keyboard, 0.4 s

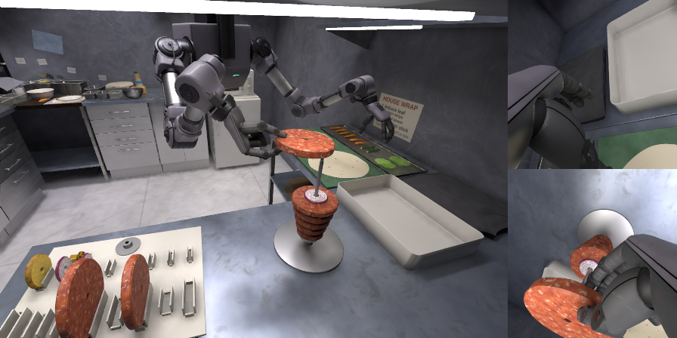R 64 219 513, 99 10 5, -10 99 -5, 14, tips 15 32 124, 22 61 125, 5 61 124, -12 43 55, -28 40 51. L 525 383 970, 0 100 0, -63 0 78, 96, tips 15 12 123, 26 -105 124, 5 -106 125, -16 -106 122, -40 -102 103. Base. Camera 590, 0 50 87, 100 -1 0

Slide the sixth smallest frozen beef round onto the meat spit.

R> d46 f5 w18 i2 q1 l4 x14 middle 0 -1 -1
